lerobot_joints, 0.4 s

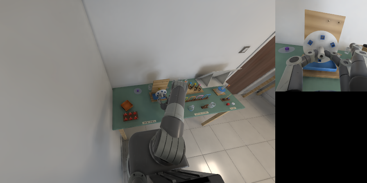R joints 31 88 -9 106 20 -138 138, 587 -228 120, 100 0 3, -1 -100 9, 14, tips 0 -20 175, 30 99 175, 0 18 177, -30 99 175. Torso joints 916. Base. Camera 15 146 999, 61 -9 -79, -14 -99 0
{"j1.pos": 31.3, "j2.pos": 87.7, "j3.pos": -8.6, "j4.pos": 106.3, "j5.pos": 20.4, "j6.pos": -138.4, "j7.pos": 137.6, "grip.pos": 9, "thumb_x.pos": 0.0, "thumb_y.pos": -19.8, "thumb_z.pos": 174.8, "index_x.pos": 30.3, "index_y.pos": 98.9, "index_z.pos": 175.1, "middle_x.pos": 0.0, "middle_y.pos": 17.7, "middle_z.pos": 177.2, "ring_x.pos": -30.3, "ring_y.pos": 98.9, "ring_z.pos": 175.1, "t1.pos": 916.0, "forward.pos": 0.0, "left.pos": 0.0, "turn_left.pos": 0.0}

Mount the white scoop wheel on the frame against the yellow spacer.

{"j1.pos": 26.1, "j2.pos": 87.1, "j3.pos": -9.2, "j4.pos": 101.4, "j5.pos": 20.6, "j6.pos": -129.6, "j7.pos": 136.2, "grip.pos": 0, "thumb_x.pos": 0.0, "thumb_y.pos": 4.1, "thumb_z.pos": 163.7, "index_x.pos": 30.3, "index_y.pos": 98.9, "index_z.pos": 175.2, "middle_x.pos": 0.0, "middle_y.pos": -18.9, "middle_z.pos": 157.1, "ring_x.pos": -30.3, "ring_y.pos": 98.8, "ring_z.pos": 175.2, "t1.pos": 916.5, "forward.pos": 0.0, "left.pos": 0.0, "turn_left.pos": 0.0}
